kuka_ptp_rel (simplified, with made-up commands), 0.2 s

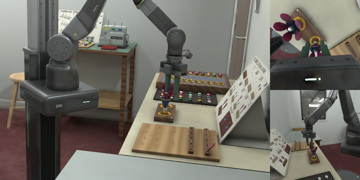R joints -50 41 91 0 48 -49, 419 325 108, 0 0 -100, 99 15 0, 33. Torso joints 462. Base. Camera 1569 -739 538, -77 58 -27, 59 81 6

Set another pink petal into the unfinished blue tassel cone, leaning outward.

; hold
